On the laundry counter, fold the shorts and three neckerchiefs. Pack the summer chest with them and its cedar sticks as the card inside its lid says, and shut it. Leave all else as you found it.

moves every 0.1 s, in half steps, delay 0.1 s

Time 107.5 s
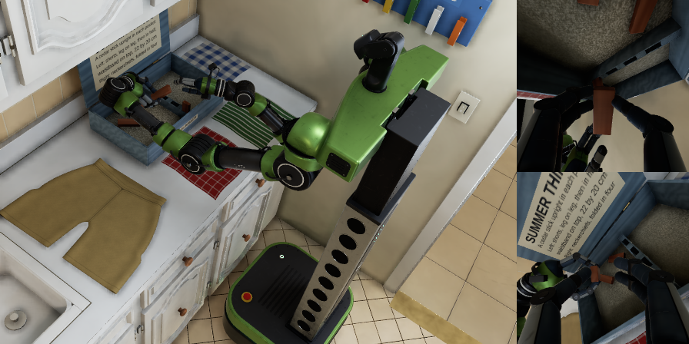C550 R485834615422544543561568541031t500475645i512524647m488524646e613866586 L463847613560569540471472592023t500520644i512480646m488481646e509826531

R481502473500498503500
R493500486
hold
hold
hold
hold
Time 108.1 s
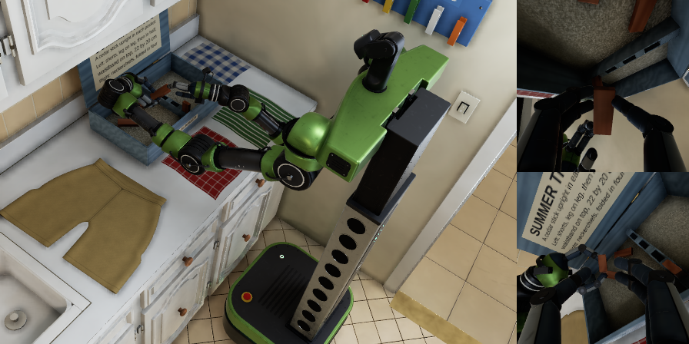C550 R482834612421543543560568542031t500475645i512524647m488524646e611865585 L463847613561569540471472591022t500520644i512480646m488481646e509826531

hold
L506502500
hold
hold
Lt500491498i500510497
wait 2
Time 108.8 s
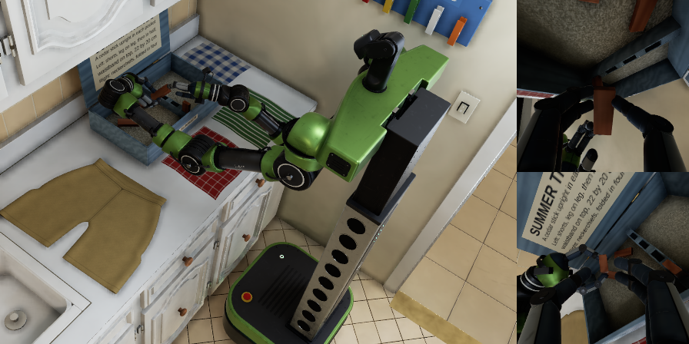C550 R482834612421543543560568542031t500475645i512524647m488524646e611865585 L464847613561569540471472591022t500520644i512480646m488481646e509827531

R497504500m500499500
R492508503501502498500m500501500
R485512505t500504499i500497499m500498499
R479516506501502498500t500502500i500498500m500498500
R476518506500502497500t500504499i500497499m500497500
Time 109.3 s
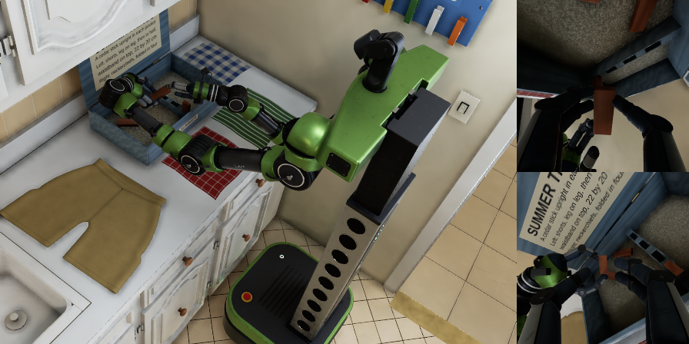C550 R480835612421544544561568542029t500476645i512523646m488524646e609865585 L464847613561569540471472591023t500521645i512480646m488481646e509827531

R478518507t500500501i500500501m500499501
R482514505500502497500t500503500i500498500m500499500
R486512504t500499500i500500501
Rt500499500
Ri500501500
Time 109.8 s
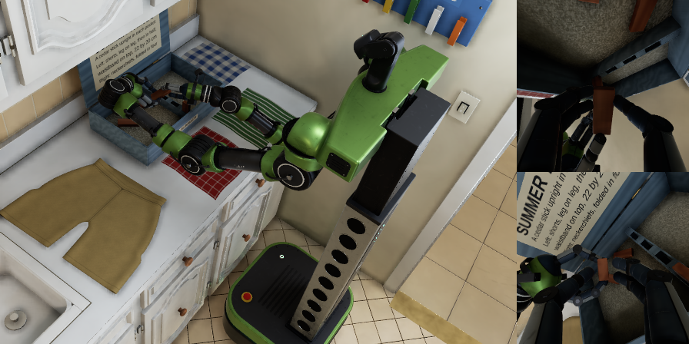C550 R476838614423545545563566541025t500479645i512521647m488522646e606864585 L464847613561569540471472591025t500522645i512480646m488481646e509827531

hold
Rt500504500i500495499m500497500
Ri500495500m500496500
Rt500505500
Rt500504500i500496500m500496500
Rt500504500i500495500m500496500
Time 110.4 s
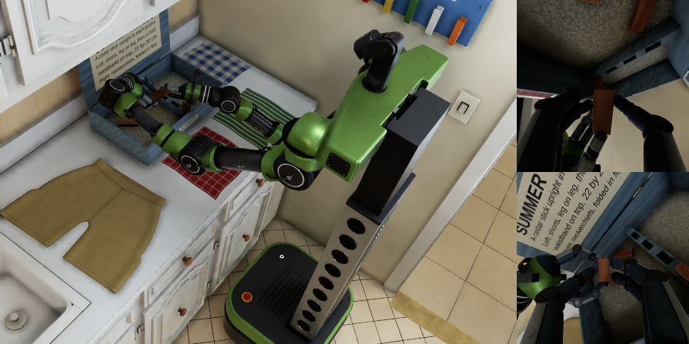C550 R475839614423545545563566541018t500482645i512517647m488518646e606864585 L464847613561569540471472591025t500522645i512480646m488481646e509827531

Rt500505500i500495500m500496500
Rt500504500i500495500m500496500
Rt500505500i500501500m500496500
Rt500502499i500497499m500499500
Rt500507497i500493497m500495498
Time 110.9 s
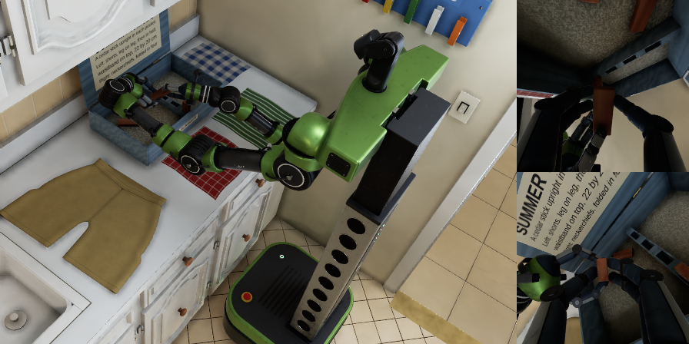C550 R476839614423545545563566541011t500486646i512515647m488514647e606864585 L464847613561569540471472591025t500522645i512480646m488481646e509827531

Rt500512494i500487495m500491496
Rt500514493i500487495m500489495
Ri500487495
Rt500513494
hold
R503500500
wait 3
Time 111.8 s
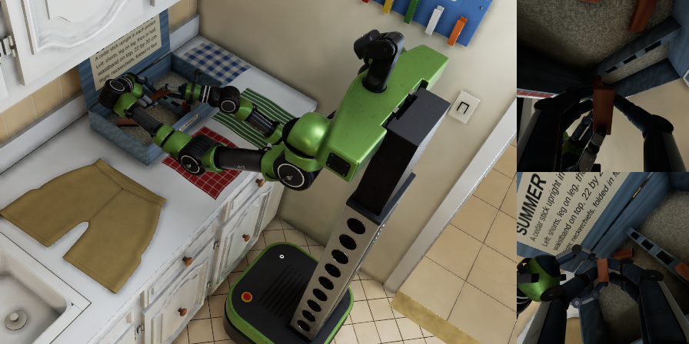C550 R475839614423545545563566541008t500488644i512513646m488513646e606864585 L464847613561569540471472591025t500522645i512480646m488481646e509827531

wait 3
Lt500494498i500505498m500504499
R503498500 Lt500500499i500501500m500501500
Lt500502500i500499500m500499500
Lt500503500i500497500m500497500
Lt500503500i500496500m500496500
Lt500503500i500496500m500496500
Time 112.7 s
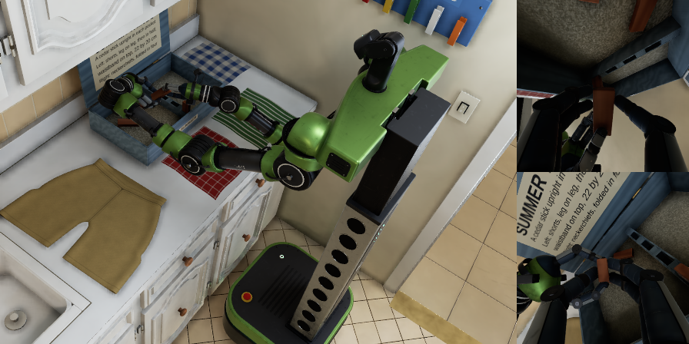C550 R476838614423545545563566541008t500488644i512513646m488514646e606864585 L464847613561569540471472591031t500525645i512477646m488478646e509827531

Lm500496500
Li500498500
Lt500504500i500496500m500495500
Li500496500
hold
Lm500498500
L497496497
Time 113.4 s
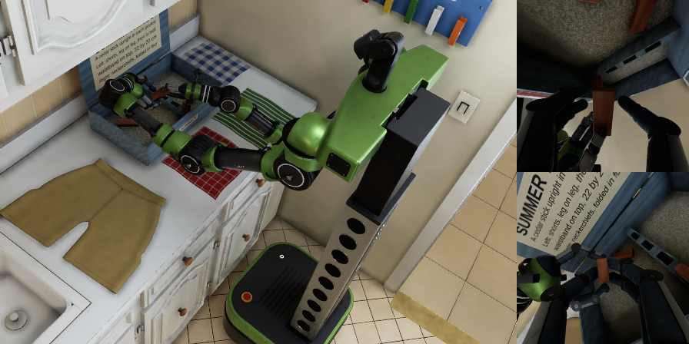C550 R476838614423545545563566541008t500488644i512513646m488514646e606864585 L464847613561569540471472591043t500531645i512470647m488471646e509827531

L491488492
R503502503503498497500 L481476486
R504502511504494493500 L470464476
R504500522506490484500 L463456473
R505502531507486477500 L460452470
